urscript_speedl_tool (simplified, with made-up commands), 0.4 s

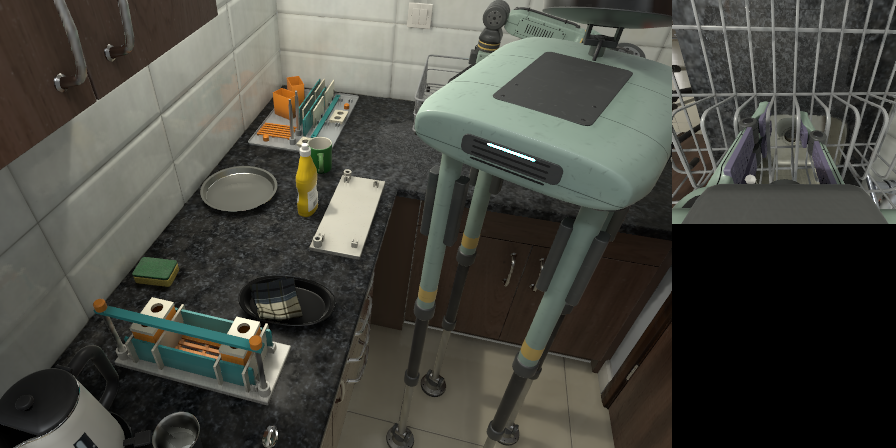R 447 698 1439, -5 100 0, 25 1 97, 33. Base. Camera 907, 0 65 76, 100 0 0

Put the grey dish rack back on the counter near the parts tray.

speedl(in_tool([0.191, 0.099, -0.007, 0.00, 0.00, 0.00]), a=5)
rq_move(255)
set_base([0.000, 0.000, 0.000])
